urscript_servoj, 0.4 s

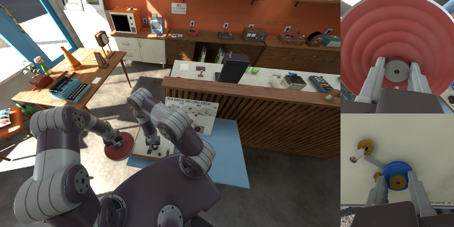R joints -22 48 30 109 0 -6 48, 326 -84 96, 0 0 -100, -44 -90 0, 33. L joints -10 29 36 94 -1 20 11, 419 125 192, 0 0 -100, 0 -100 0, 38. Torso joints 863. Base. Camera 7 -36 929, 51 -29 -81, -49 -87 0
servoj([-0.3769, 0.8343, 0.5210, 1.8976, 0.0066, -0.1107, 0.8309]) # right
rq_move(164) # right
servoj([-0.1790, 0.5098, 0.6357, 1.6480, -0.0107, 0.3417, 0.1880]) # left
rq_move(153) # left
set_torso([0.863])
set_base([0.000, 0.000, 0.0000])

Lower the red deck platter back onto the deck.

servoj([-0.3752, 0.8188, 0.5476, 1.8787, 0.0007, -0.1025, -0.1479]) # right
servoj([-0.1792, 0.5039, 0.6340, 1.6523, -0.0106, 0.3447, 0.1880]) # left
rq_move(181) # left
set_base([0.000, 0.000, 0.0001])
